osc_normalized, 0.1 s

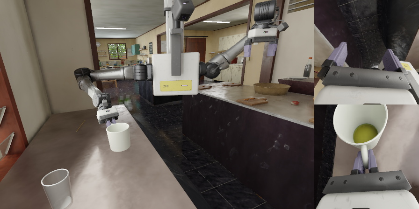R 425 -333 120, 56 44 -71, 60 -80 -2, 12. L 353 358 444, 0 0 -100, 0 -100 0, 94. Base. Camera 1119 -77 445, -96 -5 -29, -4 100 -4

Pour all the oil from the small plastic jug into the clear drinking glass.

[0.118, 0.015, 0.023, 0.050, 0.018, -0.080, 1.00, 0.000, 0.000, 0.000, 0.000, 0.000, 0.000, -1.00, 0.000, 0.000, 0.000]
